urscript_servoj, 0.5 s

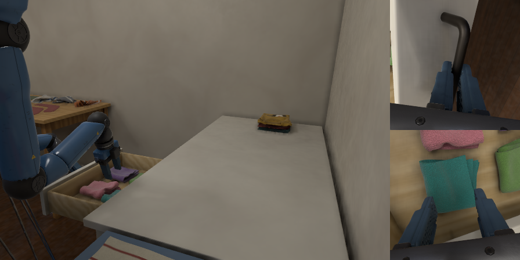R joints -29 -6 117 -1 -96 92, 406 -40 819, 25 12 -96, 86 42 27, 52. L joints 39 -9 88 49 -93 -17, 378 242 714, 34 -70 -63, -28 56 -78, 12. Torso joints 651. Base. Camera -42 -989 1287, 65 70 -28, 74 -68 2
servoj([-0.4988, -0.0984, 2.0483, -0.0119, -1.6747, 1.6105]) # right
rq_move(115) # right
servoj([0.6839, -0.1531, 1.5334, 0.8605, -1.6227, -0.2891]) # left
rq_move(223) # left
set_torso([0.651])
set_base([0.000, 0.000, 0.0000])

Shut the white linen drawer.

servoj([-0.4643, -0.2156, 2.3113, -0.0031, -1.6866, 1.5502]) # right
rq_move(93) # right
servoj([0.5334, -0.1704, 1.5407, 0.8844, -1.5063, -0.2114]) # left
rq_move(255) # left
set_base([0.000, 0.000, -0.0014])
